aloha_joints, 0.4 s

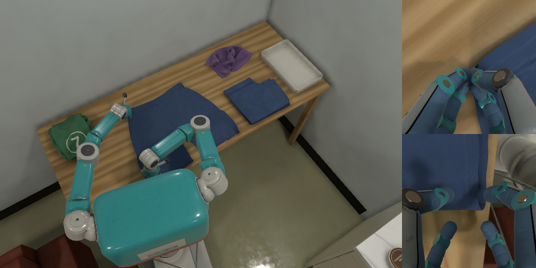R joints 74 26 -70 130 76 -95 -32, 254 -34 836, -1 8 -100, -84 54 5, 44, tips 0 -29 123, 29 0 123, 0 28 123, -29 0 123. L joints 89 8 -89 34 -99 46 -20, 694 -2 809, 52 -17 -84, 23 -92 33, 0, tips 0 6 122, 3 0 125, 0 -6 125, -10 0 119. Torso joints 363. Base. Camera -359 -82 2351, 45 -15 -88, -32 -95 0
[1.562, 0.135, -1.560, 0.585, -1.720, 0.809, -0.351, 0.00, 0.000, 0.006, 0.122, 0.003, 0.000, 0.125, 0.000, -0.006, 0.125, -0.010, 0.000, 0.119, 1.297, 0.456, -1.223, 2.266, 1.331, -1.654, -0.559, 0.35, 0.000, -0.029, 0.123, 0.029, 0.000, 0.123, 0.000, 0.028, 0.123, -0.029, 0.000, 0.123, 0.363, 0.000, 0.000, 0.000]

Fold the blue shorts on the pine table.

[1.562, 0.135, -1.560, 0.583, -1.720, 0.809, -0.352, 0.00, 0.000, -0.025, 0.094, -0.040, 0.000, 0.071, 0.000, 0.038, 0.071, 0.025, 0.000, 0.085, 1.291, 0.453, -1.232, 2.262, 1.319, -1.650, -0.561, 0.35, 0.000, -0.029, 0.123, 0.029, 0.000, 0.123, 0.000, 0.028, 0.123, -0.029, 0.000, 0.123, 0.363, 0.000, 0.000, 0.000]
